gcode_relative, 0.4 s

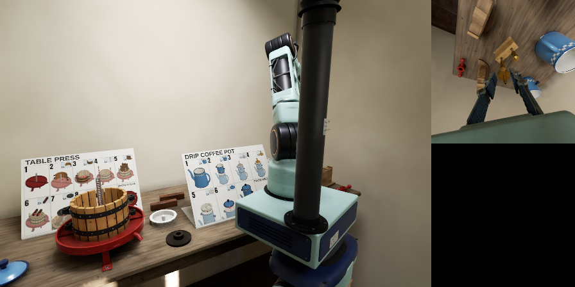R 245 -536 195, 14 -30 -94, 91 42 0, 37. Base. Camera -274 579 481, 72 -67 -19, -68 -73 -1

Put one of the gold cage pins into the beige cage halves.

G91 G1 X4.6 Y-13.1 Z-39.8 A-0.2 B-0.2 C-1.2 S37.1
